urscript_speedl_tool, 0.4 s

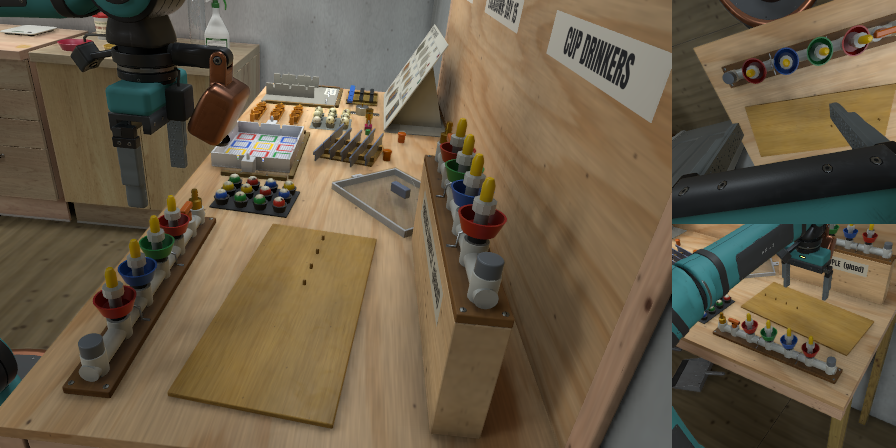R -201 266 580, 0 100 0, 12 0 99, 110. Camera 496, 3 48 87, 100 -6 0

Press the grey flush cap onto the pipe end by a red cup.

speedl(in_tool([-0.004, 0.009, -0.003, 0.02, 0.00, -0.05]), a=5)
rq_move(0)
